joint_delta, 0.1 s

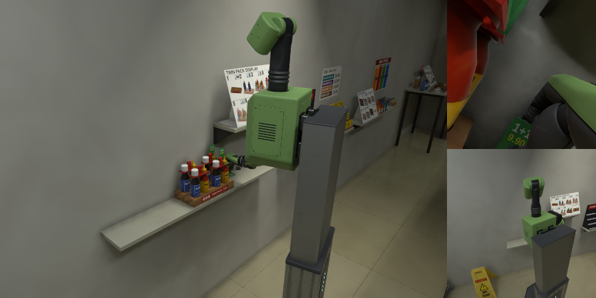R joints 6 39 45 14 43, 516 -573 63, 55 -17 -82, 76 -32 57, 11, tips 15 29 124, 15 66 125, 6 44 74, -10 40 66. Torso joints 854. Base. Camera -257 984 844, 42 -84 -36, -89 -45 2

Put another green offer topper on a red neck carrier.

R447523579450535495t500504500i500496500m500500500r500500500 B500500500
